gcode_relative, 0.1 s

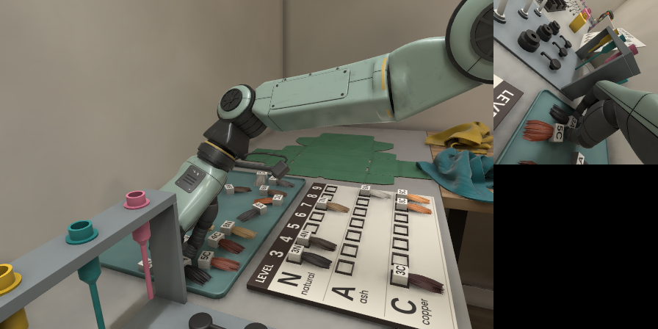R 489 457 828, 25 16 -96, -55 84 0, 12, tips 19 34 149, 21 78 151, 8 52 89, -13 48 80. Base. Camera -7 514 1149, 89 -32 -32, -35 -94 -3

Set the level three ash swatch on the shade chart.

G91 G1 X0.1 Y0.1 Z0.9 A0.0 B0.0 C0.0 S0.0
M100 (thumb) 0.5 6.2 -1.5
M100 (index) 1.1 -5.8 -1.9
M100 (middle) 0.0 0.0 -2.0
M100 (ring) 0.0 0.0 -1.6
